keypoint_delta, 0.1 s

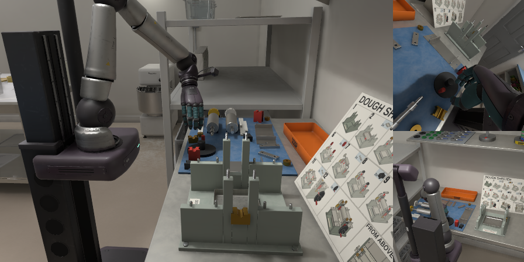R -6 338 1007, 0 100 0, 17 0 -99, 35, tips 15 22 125, 21 72 125, 4 71 125, -12 72 122, -28 75 109. Base. Camera 439, -1 34 94, 100 2 0

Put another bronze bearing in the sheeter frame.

R492522544498499503502499495t500500500m500500500l500500500 B500500500
